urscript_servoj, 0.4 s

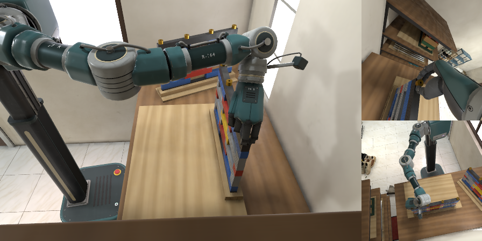R joints 88 37 -83 46 52 -110 114, 644 -430 299, 1 0 -100, -38 -93 -1, 14, tips 15 32 124, 24 61 125, 6 61 125, -10 42 56, -22 42 51. Torso joints 771. Base. Camera 417 -797 743, 11 71 -70, 99 -17 -2
servoj([1.5362, 0.6446, -1.4549, 0.8011, 0.9028, -1.9184, 1.9968])
rq_move(217)
set_thumb([0.015, 0.032, 0.124])
set_index([0.024, 0.061, 0.125])
set_middle([0.006, 0.061, 0.125])
set_ring([-0.010, 0.042, 0.056])
set_little([-0.022, 0.042, 0.051])
set_torso([0.771])
set_base([0.000, 0.000, 0.0000])

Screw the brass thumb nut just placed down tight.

servoj([1.5377, 0.6085, -1.4469, 0.7262, 0.9031, -1.9392, 2.0281])
rq_move(204)
set_thumb([0.015, 0.029, 0.125])
set_index([0.024, 0.064, 0.126])
set_middle([0.006, 0.064, 0.126])
set_ring([-0.010, 0.041, 0.058])
set_little([-0.022, 0.041, 0.051])
set_base([0.000, 0.000, -0.0005])
